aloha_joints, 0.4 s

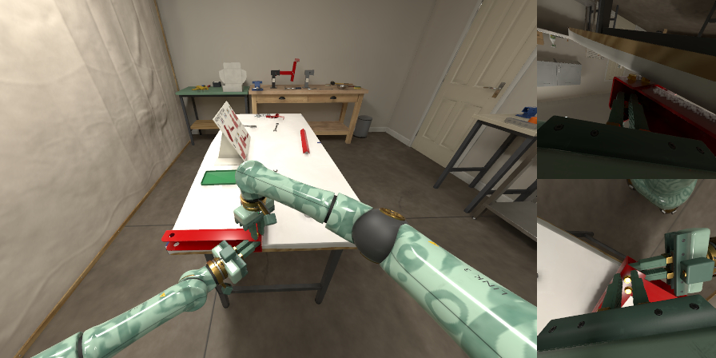R joints 82 -3 -75 62 108 -121 59, 535 34 77, -2 -4 -100, -70 71 -1, 17. L joints 32 35 -59 96 54 14 -21, 532 44 43, 69 -72 2, 72 69 -4, 10. Torso joints 280. Base. Head 0 35. Camera 178 0 532, 82 0 -58, 0 -100 0
[0.552, 0.604, -1.023, 1.677, 0.936, 0.236, -0.367, 0.09, 1.428, -0.051, -1.301, 1.086, 1.887, -2.118, 1.026, 0.15, 0.280, 0.000, 0.000, 0.000, 0.001, 0.612]

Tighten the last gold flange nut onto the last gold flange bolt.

[0.550, 0.604, -1.021, 1.678, 0.936, 0.237, -0.369, 0.00, 1.388, -0.067, -1.222, 1.071, 1.842, -2.181, 0.254, 0.00, 0.280, 0.000, 0.000, 0.000, 0.001, 0.612]
